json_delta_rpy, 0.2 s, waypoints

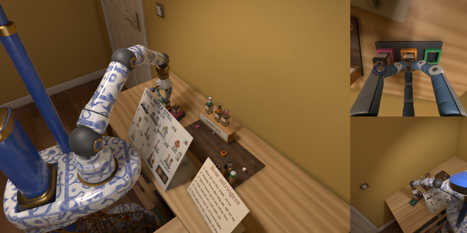R 455 441 107, 1 0 -100, -3 100 0, 15, tips 0 -15 146, 12 8 146, -15 8 146. Base. Camera 217 -645 978, 19 71 -68, 96 -29 -4

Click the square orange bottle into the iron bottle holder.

{"arm": {"position": {"x": 0.1, "y": 0.2, "z": -6.3}, "rotation": {"roll": 0.1, "pitch": -0.1, "yaw": 0.0}, "grip": 0.00, "thumb": {"thumb_x": 0.0, "thumb_y": 14.7, "thumb_z": -7.0}, "index": {"index_x": -18.7, "index_y": -9.6, "index_z": -11.0}, "middle": {"middle_x": 18.6, "middle_y": -10.8, "middle_z": -11.9}}}
